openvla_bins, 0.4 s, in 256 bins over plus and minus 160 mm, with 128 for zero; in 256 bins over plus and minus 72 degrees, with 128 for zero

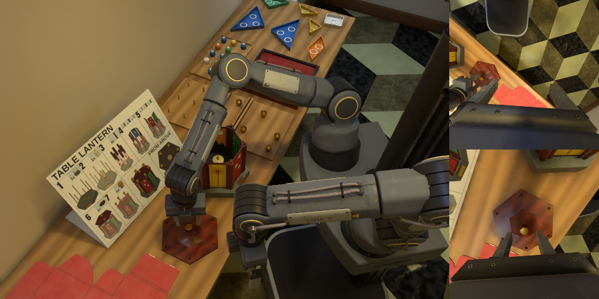R -109 214 1226, 0 61 79, 100 -4 3, 50. L 50 240 908, 0 61 79, 20 77 -60, 110. Base. Camera 1987, 0 -61 -79

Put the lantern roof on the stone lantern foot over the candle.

128 146 152 128 128 128 23 128 128 128 128 128 128 255 128 128 128
